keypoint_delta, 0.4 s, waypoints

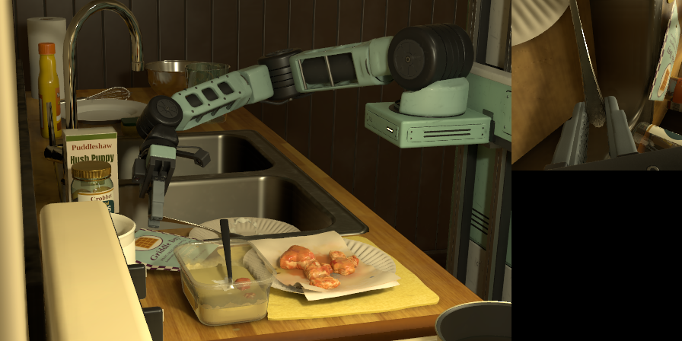R -171 510 1443, 4 62 -79, 27 -77 -58, 18. Camera 639, 0 28 96, 100 -2 0

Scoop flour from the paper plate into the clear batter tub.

R499522502508488491499515512
